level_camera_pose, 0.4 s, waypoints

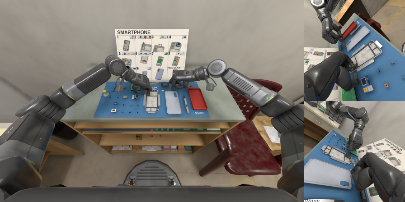R 117 428 415, -33 94 9, -91 -34 24, 0, tips 21 45 80, 17 48 125, 6 44 75, -10 40 66, -23 39 60. L -51 454 406, -3 99 15, -100 -2 -8, 6, tips 17 -31 107, 18 -61 108, 7 -44 73, -10 -41 65, -21 -39 59. Base. Head 0 50. Camera 494, 0 79 61, 100 0 0
R529607354467594509409466524000t500500500i500500500m500500500r500500500l500500500 L487613352497599515400498492006t500500500i500500500m500500500r500500500l500500500 B500500500 E500500

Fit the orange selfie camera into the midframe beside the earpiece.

Ri500500501m500499501 L472616338502600501400502492004t500498499i500502499l500500499 E499499
